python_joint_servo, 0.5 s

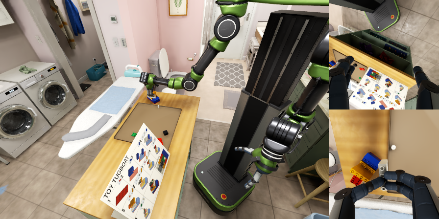R joints 51 20 74 -46 -87 -99, 333 -689 128, -9 -8 -99, 68 73 -12, 0, tips 0 -9 129, 12 8 131, -12 7 130. L joints 6 -16 142 -8 -101 -128, 360 211 265, 4 -40 -92, 56 77 -31, 126, tips 0 75 145, 12 -74 147, -12 -74 147. Torso joints 802. Base. Camera 787 325 880, -37 -66 -65, -84 54 -6
right.servo_j([0.894, 0.353, 1.289, -0.810, -1.521, -1.725])
right.gripper.move(0.000)
right.move_thumb(0.000, -0.009, 0.129)
right.move_index(0.012, 0.008, 0.131)
right.move_middle(-0.012, 0.007, 0.130)
left.servo_j([0.110, -0.285, 2.478, -0.148, -1.762, -2.240])
left.gripper.move(0.126)
left.move_thumb(0.000, 0.075, 0.145)
left.move_index(0.012, -0.074, 0.147)
left.move_middle(-0.012, -0.074, 0.147)
torso.move(0.802)
base.move(0.000, 0.000, 0.000)

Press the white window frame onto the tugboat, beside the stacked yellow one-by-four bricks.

right.servo_j([1.096, 0.203, 1.522, -0.412, -0.971, -2.596])
right.move_thumb(0.000, 0.001, 0.123)
right.move_index(0.012, 0.000, 0.127)
right.move_middle(-0.012, 0.002, 0.128)
left.servo_j([0.109, -0.283, 2.476, -0.149, -1.763, -2.239])
